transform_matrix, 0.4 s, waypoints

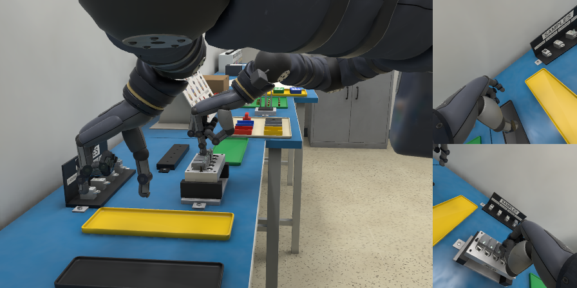R 493 -28 88, 15 10 -98, 93 32 18, 0, tips 21 44 81, 17 47 124, 6 43 74, -10 41 67, -22 39 59. L 480 271 109, 0 0 -100, -94 -33 0, 51, tips 15 -2 125, 15 -92 125, 7 -43 74, -10 -40 66, -21 -39 60. Base. Camera 73 739 331, 44 -86 -26, -89 -45 -1
right matrix: -0.333 0.931 0.151 0.493 0.942 0.320 0.101 -0.028 0.046 0.176 -0.983 0.088; gripper: 0.000; thumb: 0.021 0.044 0.081; index: 0.017 0.047 0.124; middle: 0.006 0.043 0.074; ring: -0.010 0.041 0.067; little: -0.022 0.039 0.059
left matrix: 0.330 -0.944 0.001 0.480 -0.944 -0.330 0.004 0.271 -0.004 -0.003 -1.000 0.109; gripper: 0.051; thumb: 0.015 -0.002 0.125; index: 0.015 -0.092 0.125; middle: 0.007 -0.043 0.074; ring: -0.010 -0.040 0.066; little: -0.021 -0.039 0.060
base: 0.000 0.000 0.000

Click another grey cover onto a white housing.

right matrix: -0.331 0.932 0.144 0.486 0.943 0.320 0.094 -0.008 0.041 0.167 -0.985 0.088; index: 0.017 0.049 0.125
left matrix: 0.328 -0.945 0.000 0.480 -0.945 -0.328 0.005 0.271 -0.005 -0.002 -1.000 0.109; thumb: 0.017 -0.002 0.124; little: -0.021 -0.039 0.059
